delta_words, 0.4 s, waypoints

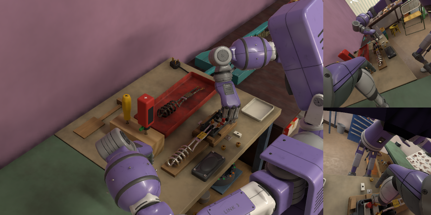R 262 1000 1144, 0 100 -1, 28 -1 -96, 9, tips 15 30 124, 16 65 125, 7 44 70, -10 41 62. L -37 944 830, 0 100 1, -49 0 -87, 66, tips 15 8 124, 16 -102 125, 6 -43 74, -10 -40 66. Base. Camera 1926, 1 64 77, 100 -2 0

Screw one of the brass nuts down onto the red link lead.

R right 25 down 1 near 53 tipaway 1 ccw 27 open 1t500499500i500500500m499500502r500500504 L up 1 tipaway 0 close 1t500500500i500500500m500500500r500500500 B500500500
